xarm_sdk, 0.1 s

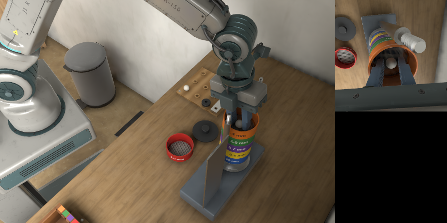R 423 -439 222, 4 -19 -98, 21 -96 19, 25. Base. Camera 58 -698 822, 33 51 -79, 80 -60 -5
arm.set_servo_cartesian([422.6, -438.7, 221.7, 169.1, 0.2, 12.6])
arm.set_gripper_position(196)
base.move(0.0, 0.0, 0.0)

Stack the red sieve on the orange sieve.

arm.set_servo_cartesian([420.8, -431.4, 247.7, 169.0, 0.2, 12.6])
base.move(-0.2, 0.0, 0.0)
